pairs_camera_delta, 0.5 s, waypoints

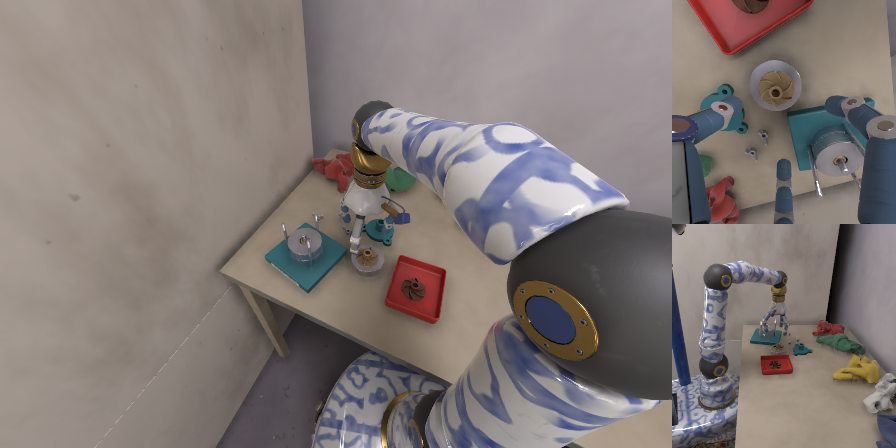R 62 18 569, 0 67 74, -99 12 -11, 92, tips 0 -54 147, 47 27 147, -47 27 147. Base. Camera 553, 0 -68 -73

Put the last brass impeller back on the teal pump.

position x=+18 y=+24 z=+23 rotation rx=+0.0 ry=-0.3 rz=-0.4 grip=+1 thumb thumb_x=+0 thumb_y=+0 thumb_z=+0 index index_x=+1 index_y=+1 index_z=+0 middle middle_x=+0 middle_y=+0 middle_z=+0
